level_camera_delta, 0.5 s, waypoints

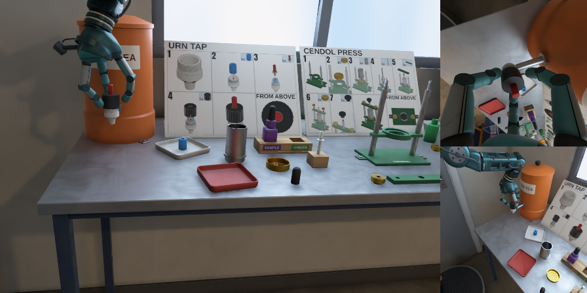R -249 187 832, 13 98 18, 58 -22 79, 49, tips 0 -33 152, 29 16 152, -28 16 152. Base. Camera 334, 2 34 94, 100 -5 0

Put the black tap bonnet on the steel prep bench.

R501500499500567501487t500503500i492495500m507496500 B500500500
